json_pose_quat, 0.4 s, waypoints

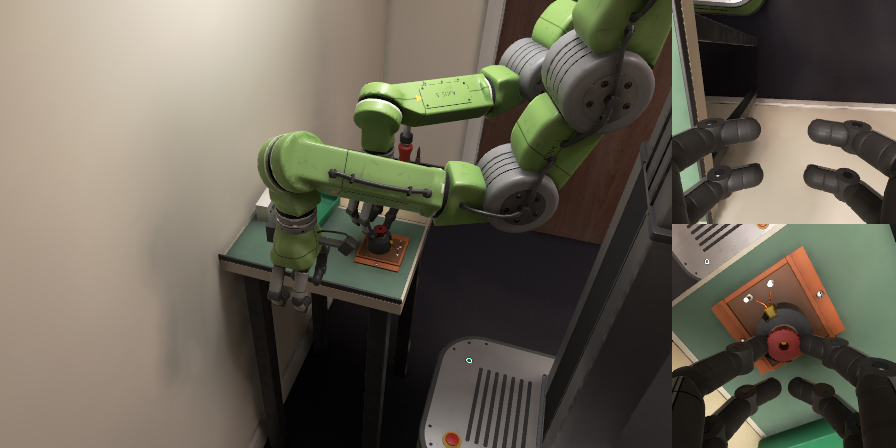R 389 69 60, 0 0 -100, 49 87 0, 20, tips 19 -18 147, 18 18 147, -18 10 144, -18 -10 144. L 436 325 100, 0 0 -100, -4 100 0, 31, tips 18 23 131, 18 -23 131, -18 -22 130, -18 23 130. Base. Camera 168 885 761, 27 -72 -64, -94 -34 0
{"right": {"position": [0.389, 0.069, 0.060], "rotation": [0.000, 0.254, 0.967, 0.000], "gripper": 0.020, "thumb": [0.019, -0.018, 0.147], "index": [0.018, 0.018, 0.147], "middle": [-0.018, 0.010, 0.144], "ring": [-0.018, -0.010, 0.144]}, "left": {"position": [0.436, 0.325, 0.100], "rotation": [0.000, -0.018, 1.000, 0.001], "gripper": 0.031, "thumb": [0.018, 0.023, 0.131], "index": [0.018, -0.023, 0.131], "middle": [-0.018, -0.022, 0.130], "ring": [-0.018, 0.023, 0.130]}, "base": [0.000, 0.000, 0.000]}

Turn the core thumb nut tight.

{"right": {"position": [0.379, 0.061, 0.059], "rotation": [0.000, 0.561, 0.828, -0.001], "gripper": 0.005, "thumb": [0.018, -0.014, 0.146], "index": [0.017, 0.013, 0.146], "middle": [-0.018, 0.013, 0.145], "ring": [-0.018, -0.013, 0.145]}, "left": {"position": [0.435, 0.325, 0.100], "rotation": [0.001, -0.011, 1.000, 0.000], "gripper": 0.030, "thumb": [0.018, 0.024, 0.131], "index": [0.018, -0.024, 0.131], "ring": [-0.018, 0.022, 0.130]}, "base": [0.000, 0.000, 0.001]}
